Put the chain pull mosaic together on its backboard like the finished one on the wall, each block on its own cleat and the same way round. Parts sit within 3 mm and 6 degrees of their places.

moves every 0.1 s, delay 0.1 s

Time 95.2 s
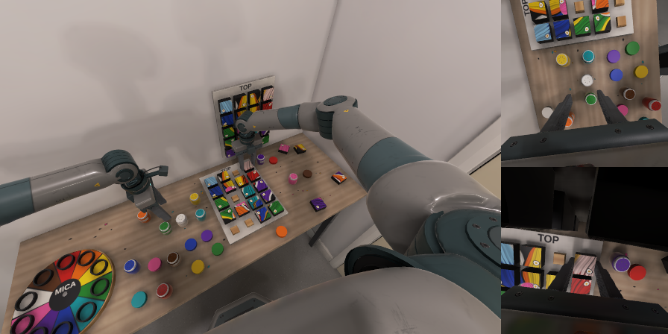C550 R493684406500600500588500548049e557579362 L419662335509599505548500412062e356576271

hold
hold
hold
R500497499
R500491498
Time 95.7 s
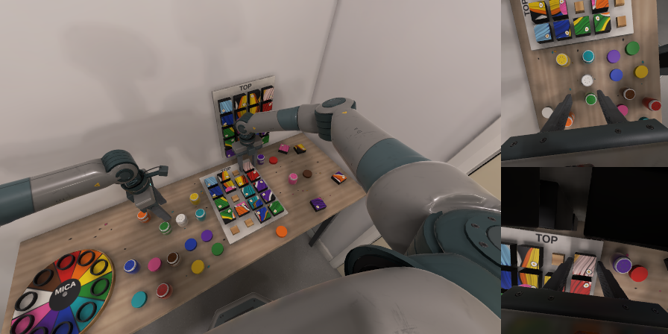C550 R494686406500600500588500548060e556580361 L419662335509599505548500412062e356576271

R501483498
R503473497
R509467494
R522472486498501500500
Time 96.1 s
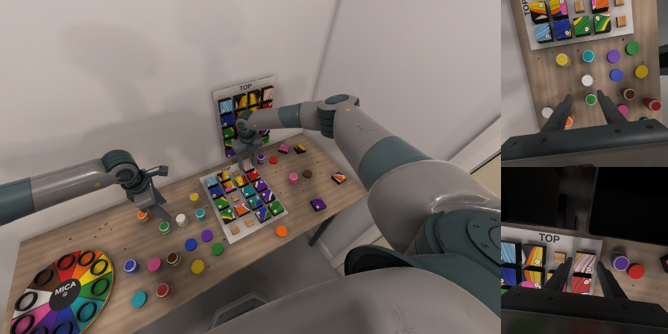C550 R494681405500600500588500548060e559577362 L419662334509599505548500412062e356576271

R537482476497502499500
R553493465496502498500
R563497459495503498500
R570499454494503498500
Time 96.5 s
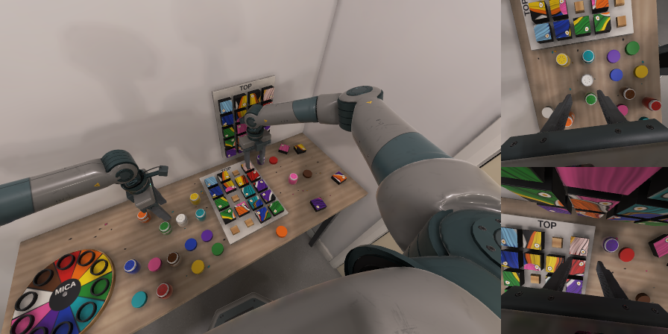C550 R504674399501600498589500546060e572572361 L419662334509599505548500412062e356576271

R572499453494503498500e561491481
R572500452494503497500
R571499453494503497500
R571500453494504497500
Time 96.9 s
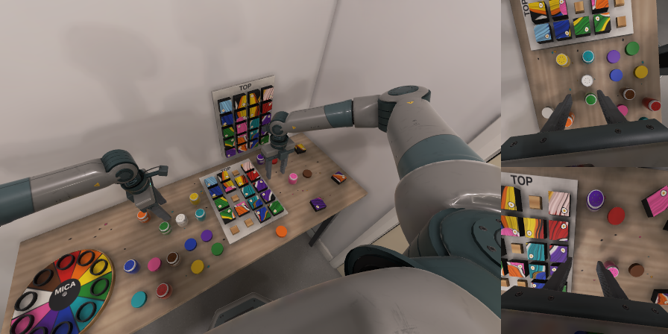C550 R528674384503600492590501543060e595568355 L419662335509599505548500412062e355576271

R571500453494504497500
R570501453494503497500
R567502455495503498500
R557510462495502498500
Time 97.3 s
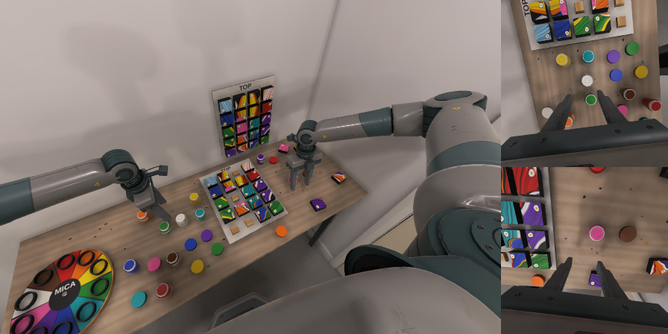C550 R553674368506599485592500539060e615566343 L419662335509599505548500412062e355576271

R543517470496502498500e522499480
R525519482e508502492
R512516491e500504499
Re497504502
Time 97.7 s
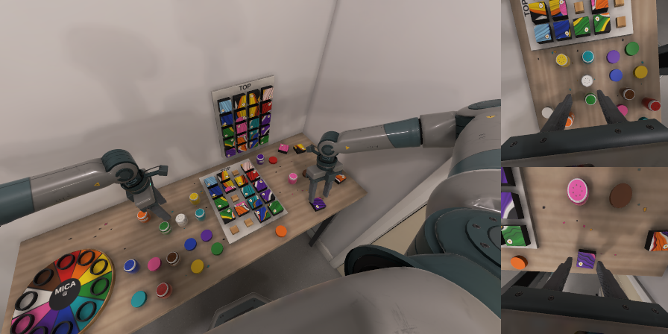C549 R569679358507598481593501537060e625565335 L419662335509599505548500412062e355576272

R500504499500500500500
R499500499
hold
hold
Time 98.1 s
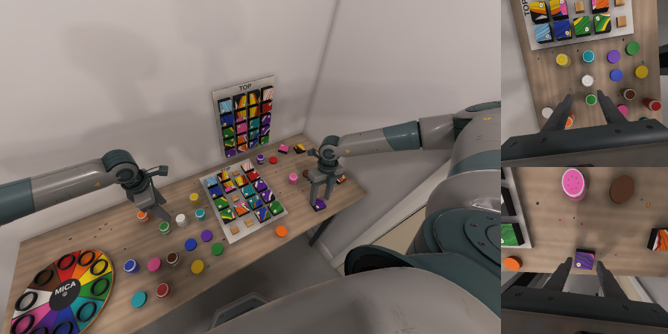C550 R571682357507598480593500537060e625566334 L419662335509599505548500412062e355576271

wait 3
R499498499
R498498499
hold
R499499499
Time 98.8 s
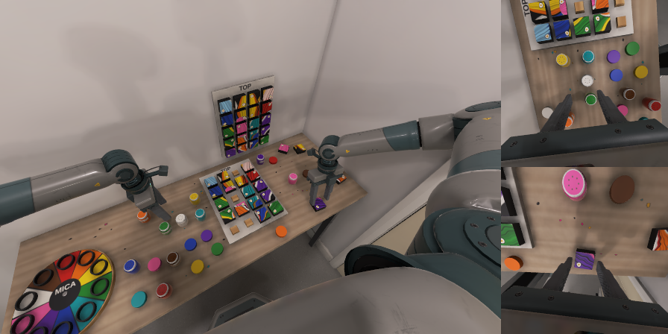C550 R570682357507598480593500537060e625566334 L419662335509599505548500412062e355576271

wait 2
R500506498
R500513497
R500517497
R500515498
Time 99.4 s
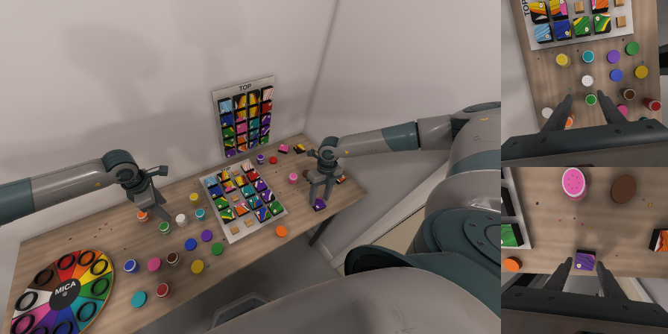C550 R570684357507598480593501537060e625567335 L419662335509599505548500412062e355576271

R500509499
R500504498501500500460
R500501498501500500460
R499500498501500500460
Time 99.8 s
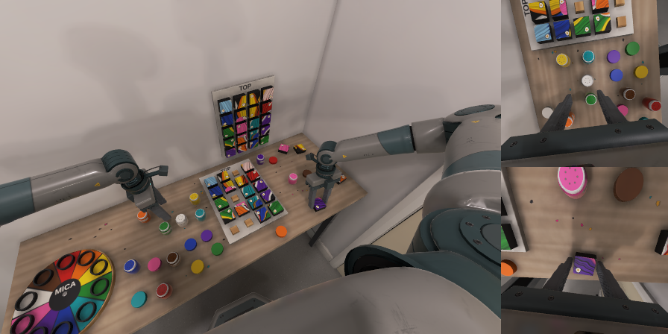C550 R571688356507598480593500537059e623569336 L419662335509599505548500412062e355576271

R499499499500500500490
R500498499500500499490
R500491499500500499490
R498481498
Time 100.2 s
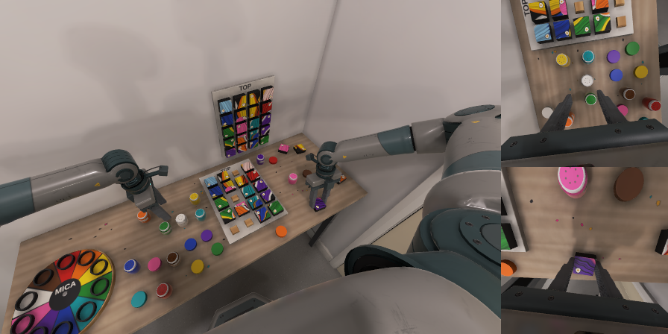C550 R571688356507598481593500537049e623569336 L419662335509599505548500412062e355576271

R491467496
R481460492
R463465487500499500500e489492512
R446478481499498500500e474500524
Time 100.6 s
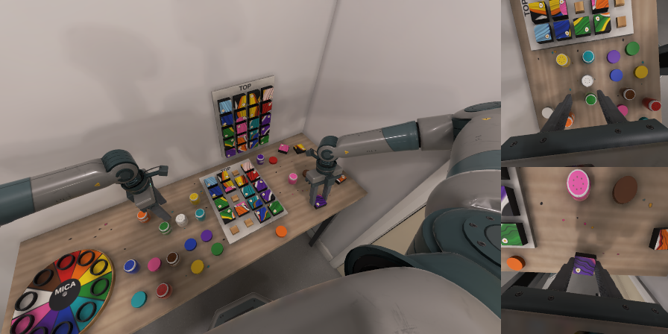C550 R568679356508598481593500537049e625566334 L419662335509599505548500412062e355576271

R433490477499497500500e460508533
R426496475500497500500e450515536
R423499474500497500500e445517536
R423499473500497501500e438517535
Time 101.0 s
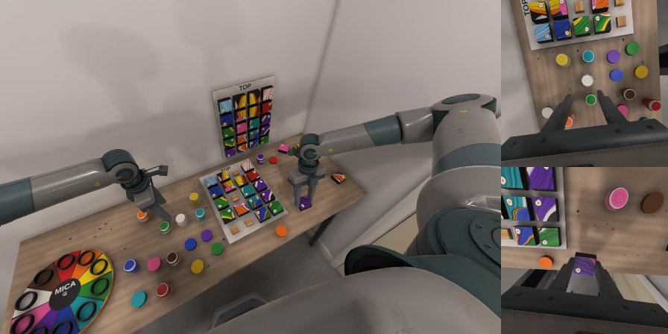C550 R547674349509598481592499539049e614567344 L419662335509599505548500412062e355576271

R423499473500497501500
R423499472500497501500
R422499473500497501500
R422499473500497501500
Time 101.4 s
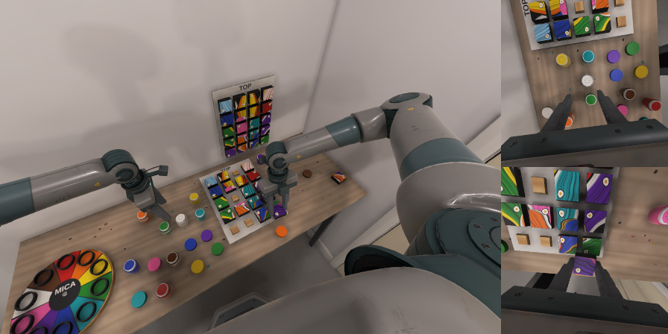C550 R521674340509598482590499543049e592573355 L419662335509599505548500412062e356576271

R423500473500497500500e421516516
R427501474500497500500e422513511
R438506478500497501500
R453511484500498501500
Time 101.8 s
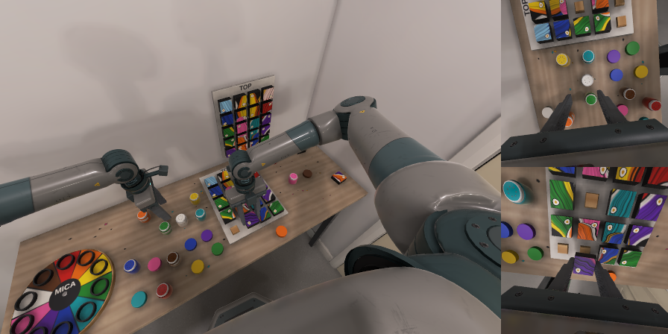C550 R494674331510598482589499546049e565579361 L419662335509599505548500412062e356576271

R473513490
R488511495
R497507498
R500503499
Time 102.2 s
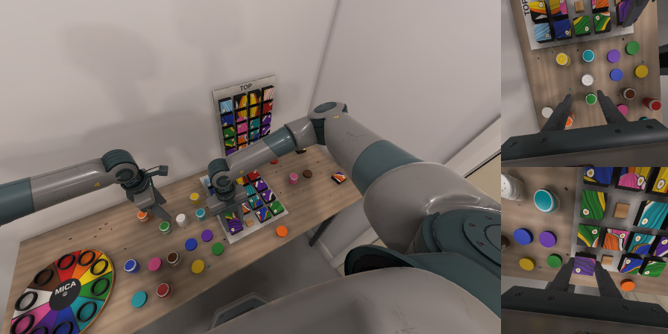C550 R482678327510598482588500548049e553583361 L419662335509599505548500412062e356576271

hold
hold
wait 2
R502499500
hold
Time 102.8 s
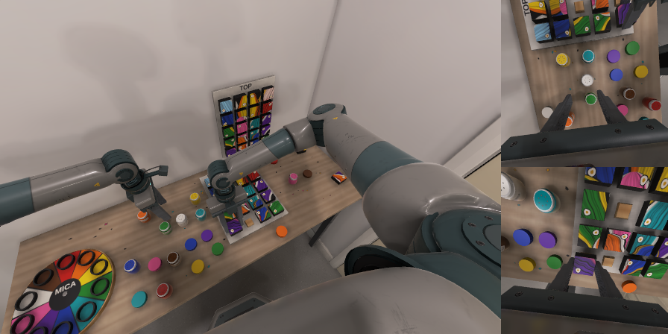C550 R482679327510598482588500548049e552584360 L419662335509599505548500412062e356576271

R502499499
hold
hold
hold
R501506500
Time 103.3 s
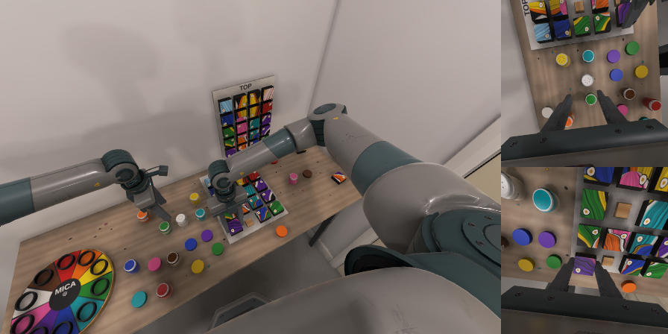C550 R482679327510598482588500548049e552584360 L419662335509599505548500412062e356576271

R501512500
R501516499500499500500
R500514499
R500510499
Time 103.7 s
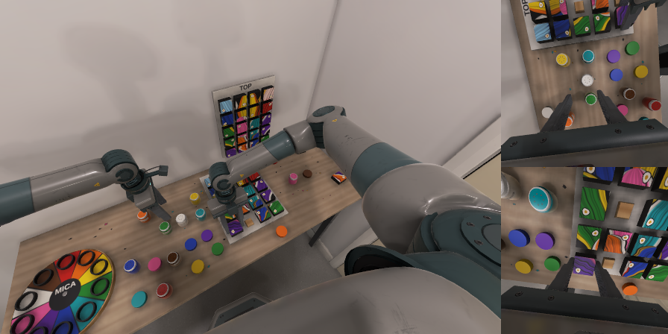C550 R482682327510598482588500548049e552586360 L419662335509599505548500412062e356576271

R501506499500500500511
hold
hold
hold
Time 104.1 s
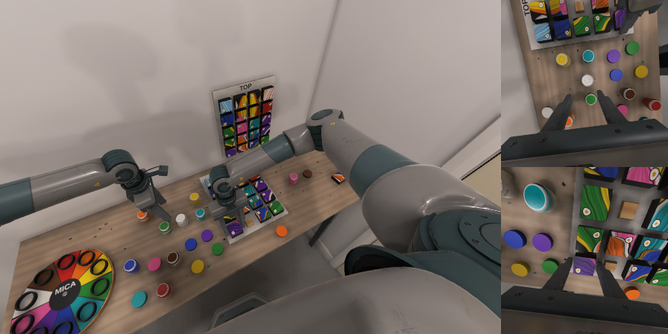C550 R482685327510598481587500548060e552588359 L419662335509599505548500412062e356576271

R501498500
R501492500
R501484500
R502473502500502500500
R504467506500505500503
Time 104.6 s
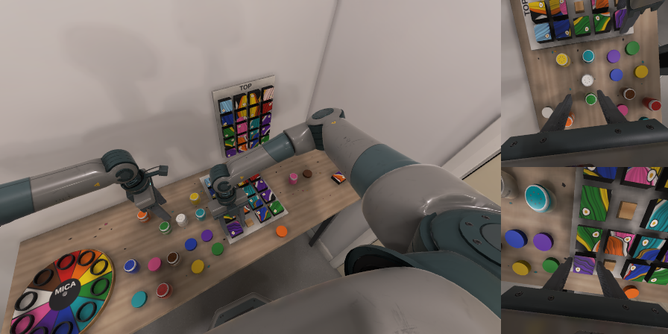C550 R482683327510598481588500548060e552586360 L419662335509599505548500412062e356576271

R512473520499513499500
R520483535499522499500
R529493552498532499500
R535497563497539500500
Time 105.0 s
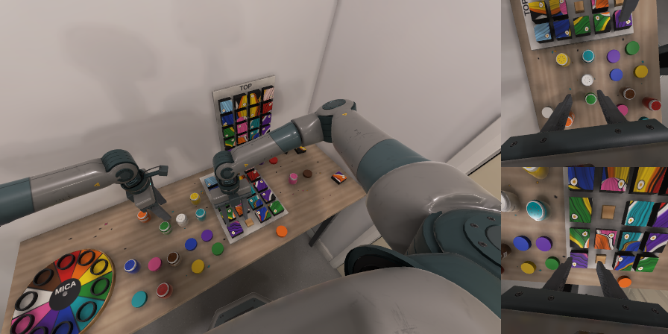C550 R486674333508598480593500536063e559581361 L419662335509599505548500412062e356576272

R538499569497543500500
R540499571497544500500
R539499571497544500500e542493490
R539499571498544501500e536494490
